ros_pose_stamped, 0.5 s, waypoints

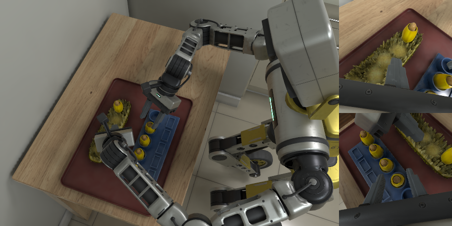R 465 -25 850, 41 44 -80, 73 -68 0, 44. L 578 -2 823, 18 -70 -69, -97 -24 0, 0. Base. Camera 398 430 1725, 0 -48 -88, -100 -3 2
right_pose: {position: {x: 0.4646, y: -0.0248, z: 0.8500}, orientation: {x: -0.870, y: -0.380, z: -0.289, w: 0.124}}
right_gripper: {position: 0.0444}
left_pose: {position: {x: 0.5776, y: -0.0024, z: 0.8231}, orientation: {x: 0.724, y: -0.567, z: 0.311, w: 0.240}}
left_gripper: {position: 0.0000}
base: {forward: 0.0000, left: 0.0000, turn_left: 0.000}

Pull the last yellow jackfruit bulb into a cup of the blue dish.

right_pose: {position: {x: 0.5341, y: -0.0677, z: 0.8725}, orientation: {x: -0.844, y: -0.422, z: -0.294, w: 0.151}}
left_pose: {position: {x: 0.5777, y: -0.0023, z: 0.8198}, orientation: {x: 0.726, y: -0.567, z: 0.308, w: 0.239}}
